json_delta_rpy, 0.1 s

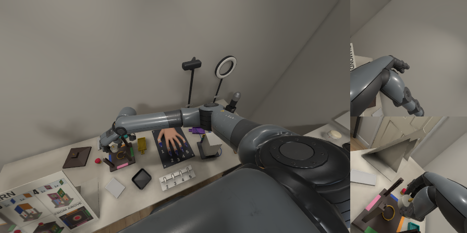R 498 154 931, 6 12 -99, -5 99 12, 30, tips 18 22 124, 25 68 125, 6 68 124, -14 43 56. L 370 432 1306, 84 -53 5, -53 -81 25, 96, tips 17 13 122, 29 -106 123, 6 -107 125, -18 -107 121. Base. Head -23 51. Camera 120 -30 1525, 58 -25 -78, -40 -92 0

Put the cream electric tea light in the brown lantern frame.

{"right": {"position": {"x": 0.3, "y": 0.8, "z": -13.5}, "grip": 0.16}}
